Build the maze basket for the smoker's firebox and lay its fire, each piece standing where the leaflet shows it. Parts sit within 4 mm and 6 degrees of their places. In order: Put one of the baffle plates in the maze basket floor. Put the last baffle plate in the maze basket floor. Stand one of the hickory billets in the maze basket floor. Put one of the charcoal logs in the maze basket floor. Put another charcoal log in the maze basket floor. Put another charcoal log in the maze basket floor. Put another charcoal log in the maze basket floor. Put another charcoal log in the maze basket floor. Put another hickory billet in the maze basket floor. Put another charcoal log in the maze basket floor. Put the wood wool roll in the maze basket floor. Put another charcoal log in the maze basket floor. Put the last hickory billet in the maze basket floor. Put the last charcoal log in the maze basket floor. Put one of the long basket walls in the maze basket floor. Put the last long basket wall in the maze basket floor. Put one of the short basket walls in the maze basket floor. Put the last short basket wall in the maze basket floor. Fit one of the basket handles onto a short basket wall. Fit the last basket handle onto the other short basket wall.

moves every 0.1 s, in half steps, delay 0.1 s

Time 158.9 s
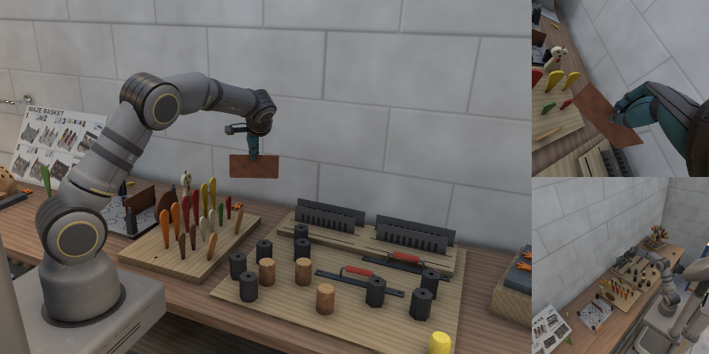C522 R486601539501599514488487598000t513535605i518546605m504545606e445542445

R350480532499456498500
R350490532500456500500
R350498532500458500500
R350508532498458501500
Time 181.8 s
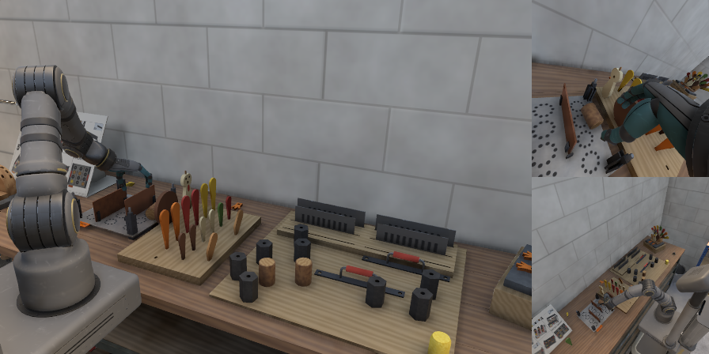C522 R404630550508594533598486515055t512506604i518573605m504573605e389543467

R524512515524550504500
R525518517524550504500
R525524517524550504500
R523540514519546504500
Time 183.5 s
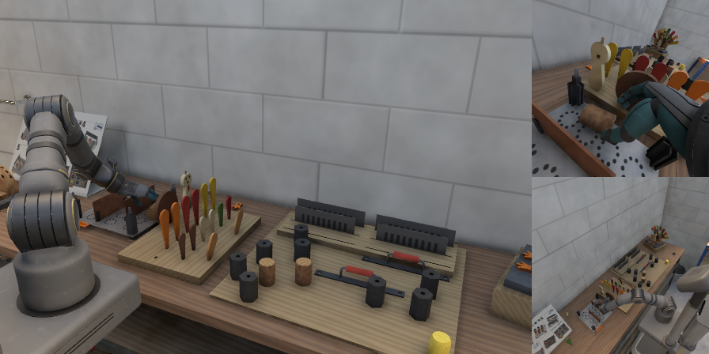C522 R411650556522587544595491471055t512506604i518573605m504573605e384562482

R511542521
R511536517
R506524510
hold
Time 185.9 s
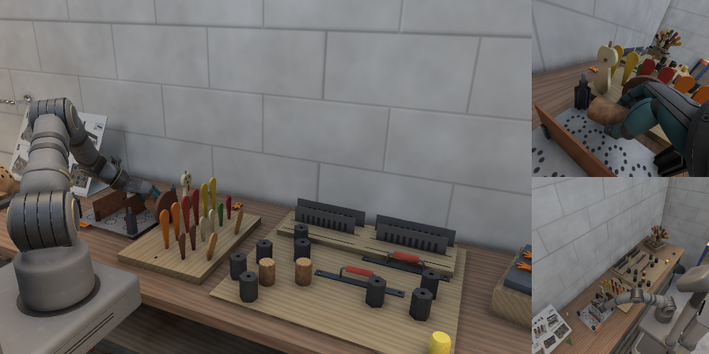C522 R412644559521588543596490473035t512515605i517562605m503562605e385560481

R475422476463476486500
R467446467459472484500
R460468459458472482500
R456482457456472483500
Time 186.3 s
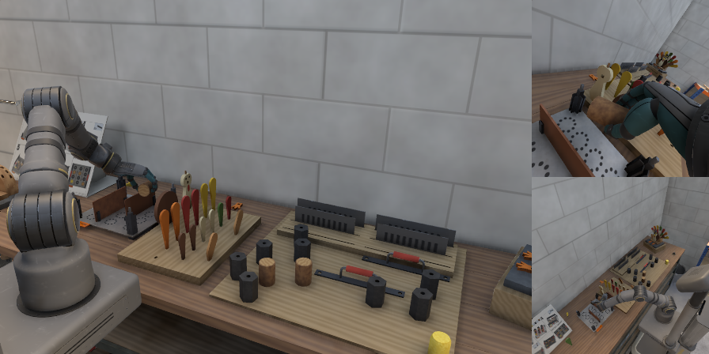C522 R407634554524593527597478490035t512515605i517562605m503562605e385554477

R456490457456472483500
R455494455456472483500
R457496454456472483500
R455498455456472483500e490496492
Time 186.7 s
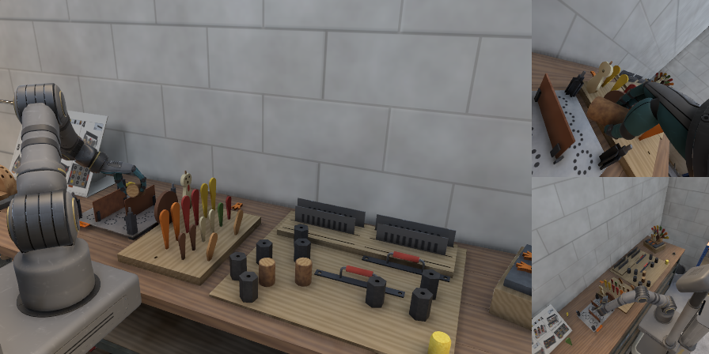C522 R401633547530595510595470510035t512515605i517562605m503562605e382553475

R457498454456472483500
R457500454456472483500
R455500455456472483500
R454500454457472485500
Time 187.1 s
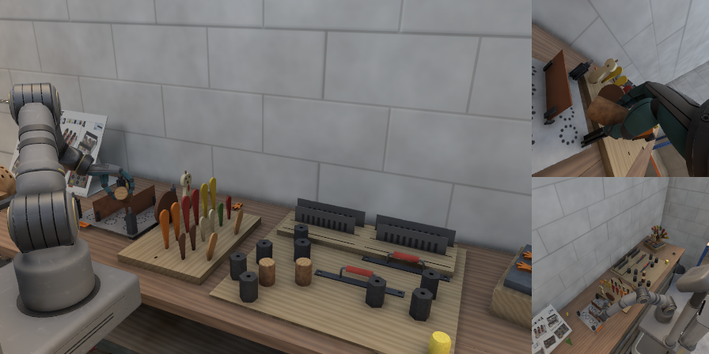C522 R394633540538592493589466531035t512515605i517562605m503562605e380552474

R454502454456472483500
R455502455456472483500
R455504455456472483500
R455508455456472483500
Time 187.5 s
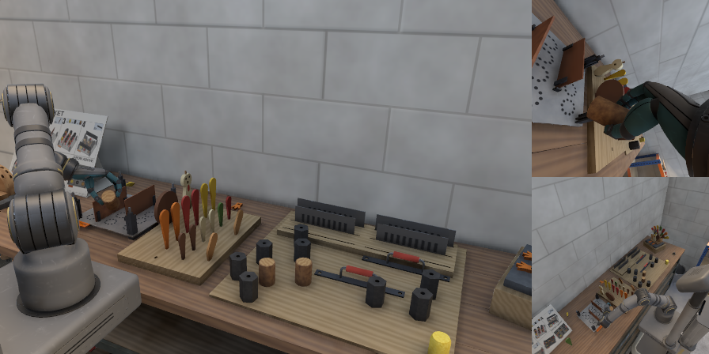C522 R387633533548585479579468552035t512515605i517562605m503562605e377553473

R457516454456472483500
R459524458456472483500
R464534462456472483500
R469542470457472485500
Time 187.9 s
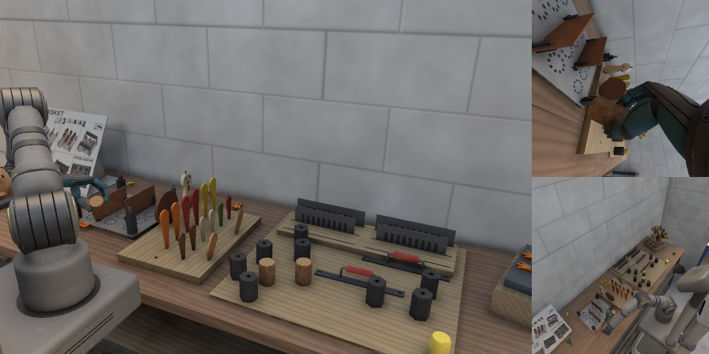C522 R380635526559574468568475569035t512515605i517562605m503562605e373555473

R478550476457472485500t500517496i500489498
R484554486457472485500
R492556491456472483500
R495556496457472485500
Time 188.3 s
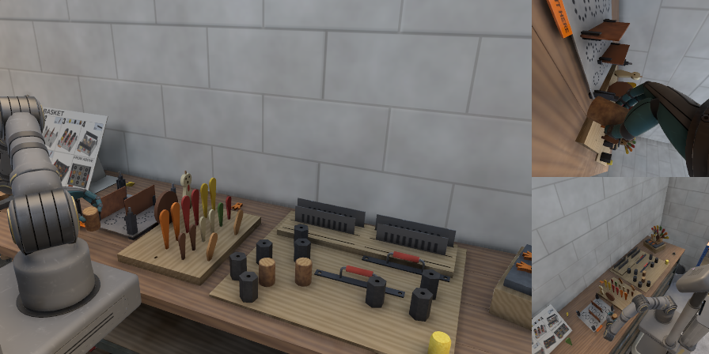C522 R378643523570560462555487583035t512515604i518562605m503562606e370561475

R499558498464476488500
R500554500473482491500
R502542499482490495500
hold
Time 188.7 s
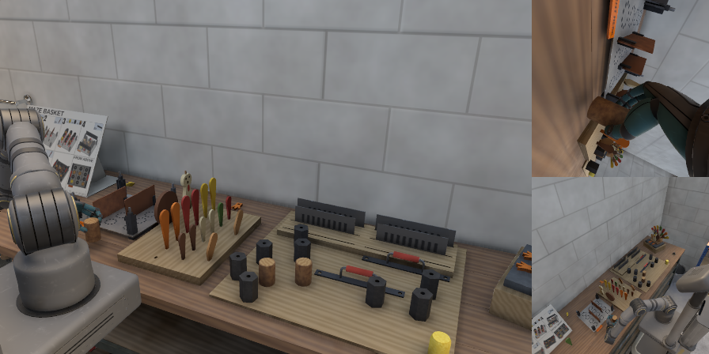C522 R377651522578549461545499589035t512515604i518562605m503562606e367568478

hold
R503502501500498500500
hold
hold
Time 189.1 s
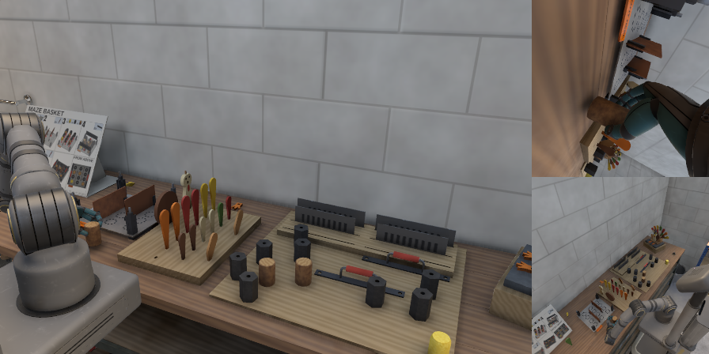C522 R377652522578548461544500590035t512515604i518562605m503562606e367569478

R502504499503500505500
R503508498505500511500
R503512498
R503514501
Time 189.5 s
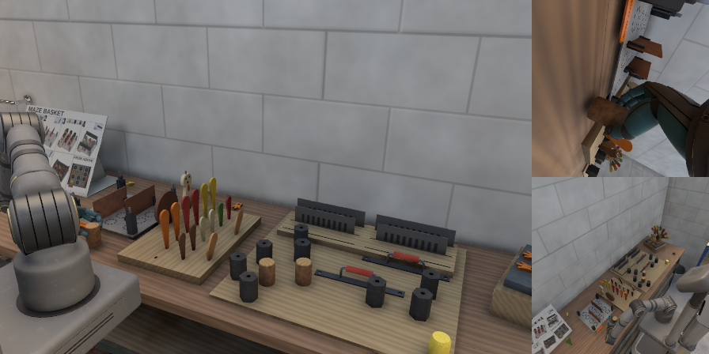C522 R378653522577551462544500590035t512515604i518562605m503562606e367568478

R503512501
R503510501t501513498i500492499m501495499
Rt500504500i500497500m500498500
R502504499t500499500i500501500m500501500
